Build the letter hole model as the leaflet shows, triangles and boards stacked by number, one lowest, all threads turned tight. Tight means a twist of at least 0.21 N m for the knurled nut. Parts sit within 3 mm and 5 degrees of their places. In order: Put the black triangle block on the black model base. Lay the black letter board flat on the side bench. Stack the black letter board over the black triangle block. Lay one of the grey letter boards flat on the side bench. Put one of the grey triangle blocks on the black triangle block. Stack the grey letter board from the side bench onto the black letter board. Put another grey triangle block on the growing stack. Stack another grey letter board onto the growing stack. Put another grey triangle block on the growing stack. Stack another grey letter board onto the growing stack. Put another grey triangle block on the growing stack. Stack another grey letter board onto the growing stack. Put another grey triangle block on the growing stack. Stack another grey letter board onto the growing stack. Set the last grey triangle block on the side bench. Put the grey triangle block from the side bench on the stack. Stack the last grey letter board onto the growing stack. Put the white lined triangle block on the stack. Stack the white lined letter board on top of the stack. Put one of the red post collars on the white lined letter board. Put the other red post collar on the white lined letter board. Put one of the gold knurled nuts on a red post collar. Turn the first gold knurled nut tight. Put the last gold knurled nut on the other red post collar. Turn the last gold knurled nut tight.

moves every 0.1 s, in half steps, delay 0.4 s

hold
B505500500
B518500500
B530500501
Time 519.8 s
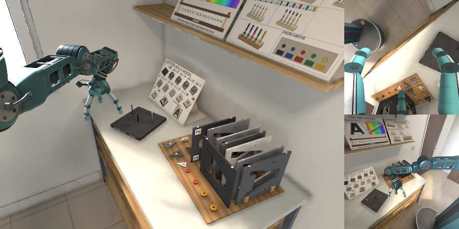C533 R417646487500600500565500576148t500416653i573542653m427542653e416568439

B533500501
B524500501
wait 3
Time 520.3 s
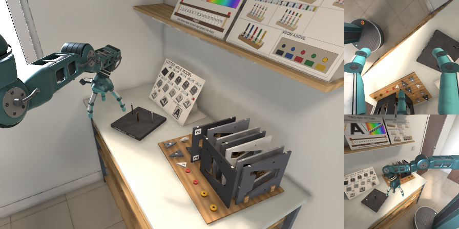C533 R421645493500600500565500576148t500416653i573542653m427542653e421568444

hold
hold
hold
hold
hold
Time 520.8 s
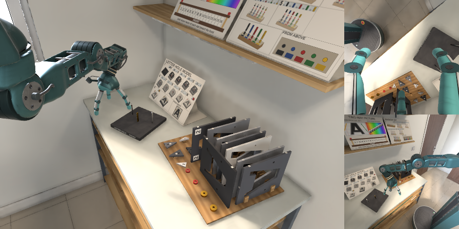C533 R424645496500600500564500576148t500416653i573542653m427542653e424569449

hold
hold
R523498502508490500500
R558500514514478500500
R592496519521466498500
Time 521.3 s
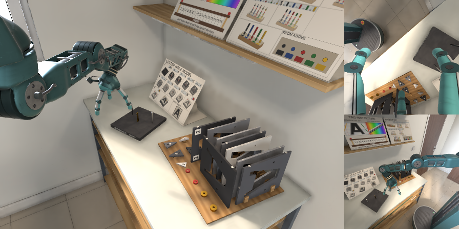C533 R425646498500600499565501576148t500416653i573542653m427542653e424568449

R612492516525456497500
R615482505524450495500
R576484496514464497500
R528490497
hold
